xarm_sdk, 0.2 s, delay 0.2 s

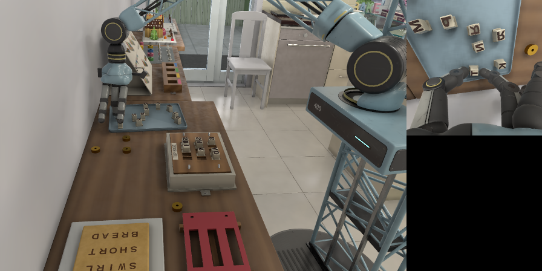R 749 -385 35, 3 11 -99, 20 97 12, 22, tips 0 -24 176, 30 125 157, 0 22 178, -30 123 159. Base. Camera 728 715 545, -23 -84 -48, -97 23 7
arm.set_servo_cartesian([749.0, -384.6, 35.0, 173.3, 0.1, 168.6])
arm.set_gripper_position(125)
arm.move_thumb(0.0, -24.1, 175.7)
arm.move_index(30.3, 124.6, 157.0)
arm.move_middle(0.0, 21.6, 177.7)
arm.move_ring(-30.3, 122.5, 159.0)
base.move(0.0, 0.0, 0.0)

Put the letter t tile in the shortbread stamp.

arm.set_servo_cartesian([749.0, -384.6, 35.1, 173.3, 0.1, 168.6])
arm.set_gripper_position(77)
arm.move_thumb(0.0, -20.2, 175.7)
arm.move_index(30.3, 122.1, 159.0)
arm.move_middle(0.0, 15.3, 176.8)
arm.move_ring(-30.3, 122.6, 158.4)
